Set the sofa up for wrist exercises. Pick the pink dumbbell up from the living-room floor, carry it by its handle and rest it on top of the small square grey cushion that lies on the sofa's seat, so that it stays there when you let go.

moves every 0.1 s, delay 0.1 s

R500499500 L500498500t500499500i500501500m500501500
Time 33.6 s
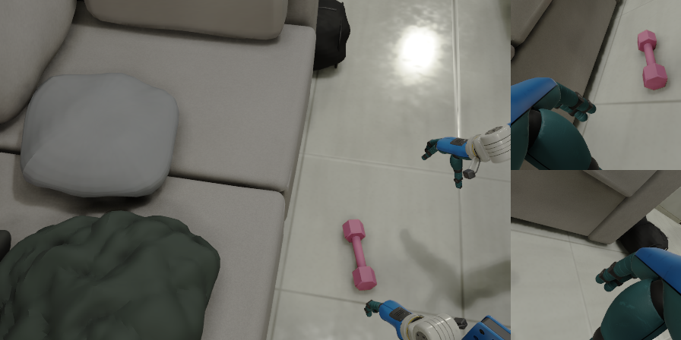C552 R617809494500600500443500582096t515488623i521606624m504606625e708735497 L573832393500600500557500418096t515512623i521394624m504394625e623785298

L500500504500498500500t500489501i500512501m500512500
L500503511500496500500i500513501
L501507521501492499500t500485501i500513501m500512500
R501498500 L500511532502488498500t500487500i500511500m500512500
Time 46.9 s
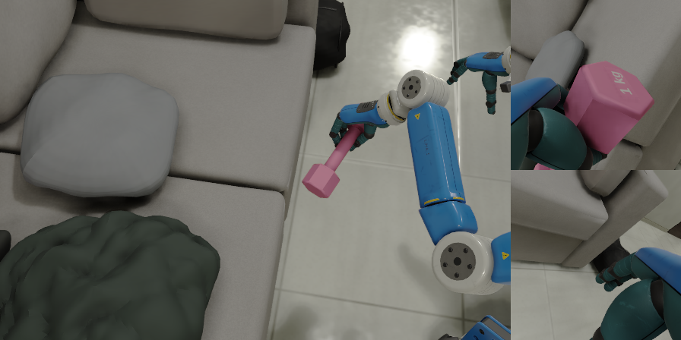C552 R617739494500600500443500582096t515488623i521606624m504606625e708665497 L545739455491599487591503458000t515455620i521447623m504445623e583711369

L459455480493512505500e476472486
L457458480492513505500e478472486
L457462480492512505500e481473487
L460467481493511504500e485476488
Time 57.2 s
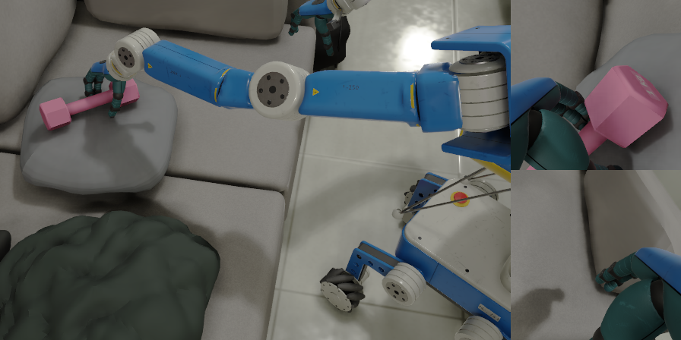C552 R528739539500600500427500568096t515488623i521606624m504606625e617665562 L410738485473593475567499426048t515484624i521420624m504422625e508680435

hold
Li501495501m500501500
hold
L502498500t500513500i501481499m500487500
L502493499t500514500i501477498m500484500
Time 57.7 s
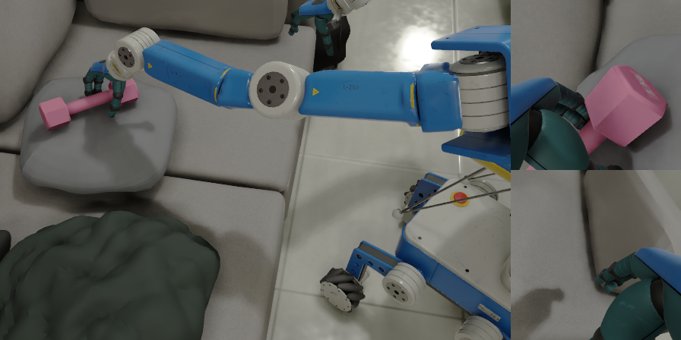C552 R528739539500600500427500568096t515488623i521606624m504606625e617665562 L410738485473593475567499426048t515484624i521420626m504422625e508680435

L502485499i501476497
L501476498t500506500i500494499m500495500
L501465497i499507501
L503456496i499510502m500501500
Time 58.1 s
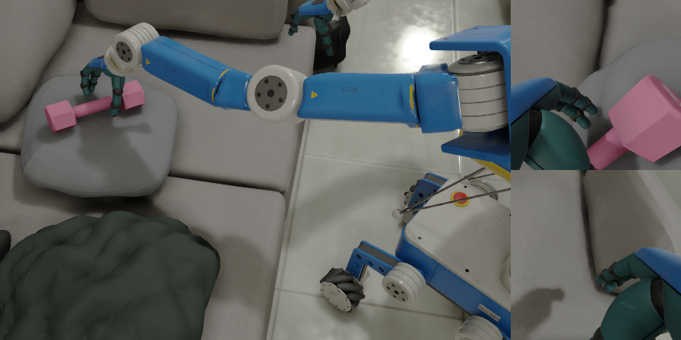C552 R528739540500600500427500568096t515488623i521606624m504606625e617665562 L410734484474593474567499426080t515497624i522397624m504407625e507680433

L509455489i499508501
L520458480
L528467472
L532474469
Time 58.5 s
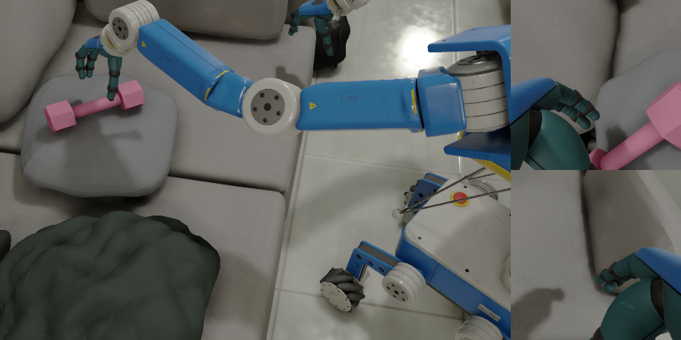C552 R528739540500600500427500568096t515488623i521606624m504606625e617665562 L413718481473593474567499426076t515498624i521408625m504408625e505680422

L531481472
L526486477
L520490483
L513493488
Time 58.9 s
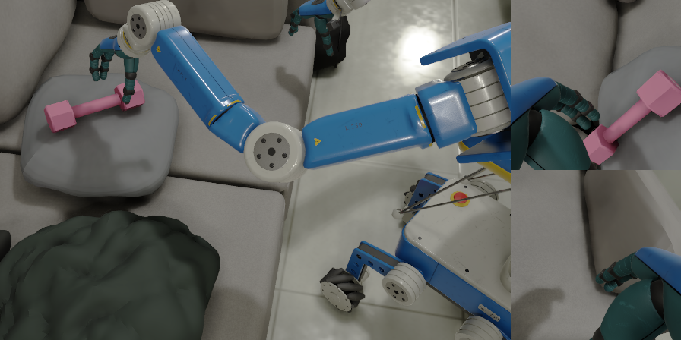C552 R528739539500600500427500568096t515488623i521606624m504606625e617665562 L424710470473593475567499426076t515498624i521408625m504408625e506685405

L508495493
L504497497
hold
hold
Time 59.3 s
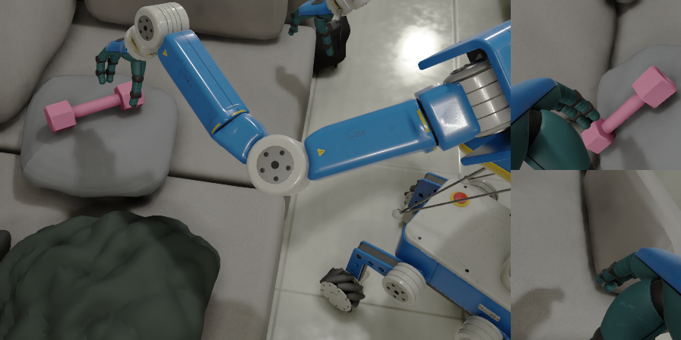C552 R528739540500600500427500568096t515488623i521606624m504606625e617665562 L427708467474593475567499426076t515498624i521408625m504408625e506686400

L501498500
hold
L501498500
L500499500
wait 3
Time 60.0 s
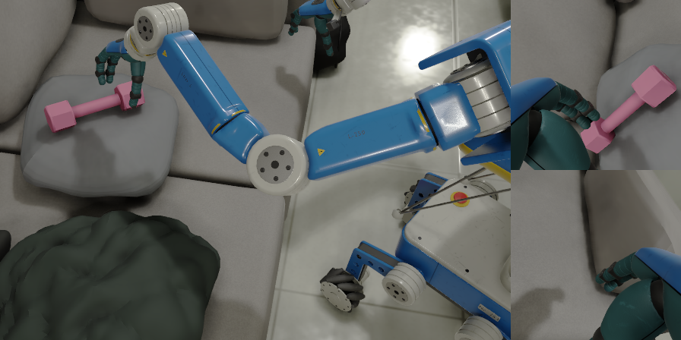C552 R528739540500600500427500568096t515488623i521606624m504606625e617665562 L427709467474593474567499426076t515498624i521408625m504408625e506686400

hold
hold
hold
hold
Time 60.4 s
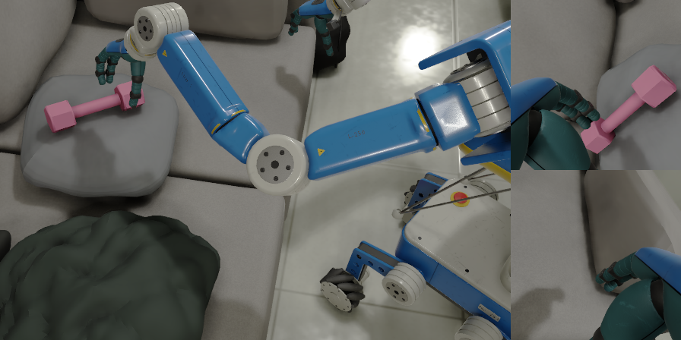C552 R528739540500600500427500568096t515488623i521606624m504606625e617665562 L427709467474593474567499426076t515498624i521408625m504408625e506686400

hold
hold
hold
hold
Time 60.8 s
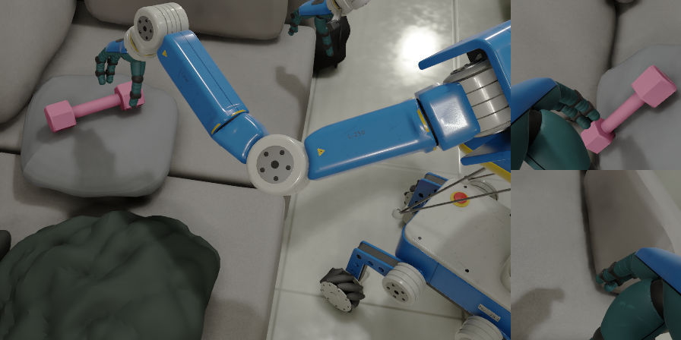C552 R528739540500600500427500568096t515488623i521606624m504606625e617665562 L427709467474593474567499426076t515498624i521408625m504408625e506686400

done
